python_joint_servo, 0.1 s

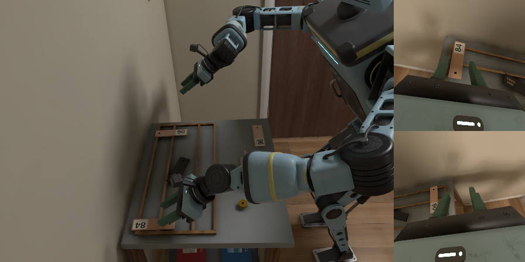R joints 115 32 -89 105 -144 80 83, 648 -133 130, 77 -6 -63, -9 -100 -1, 46. L joints 124 54 -114 82 -125 25 51, 723 392 57, 78 -7 -62, -9 -100 0, 46. Torso joints 360. Base. Camera 607 932 754, 1 -78 -62, -99 6 -9
right.servo_j([2.016, 0.565, -1.552, 1.837, -2.521, 1.397, 1.450])
right.gripper.move(0.046)
left.servo_j([2.165, 0.949, -1.994, 1.429, -2.188, 0.440, 0.893])
left.gripper.move(0.046)
torso.move(0.360)
base.move(0.000, 0.000, 0.000)

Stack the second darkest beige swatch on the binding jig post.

right.servo_j([2.017, 0.566, -1.551, 1.838, -2.520, 1.398, 1.450])
left.servo_j([2.162, 0.944, -1.990, 1.420, -2.191, 0.445, 0.897])
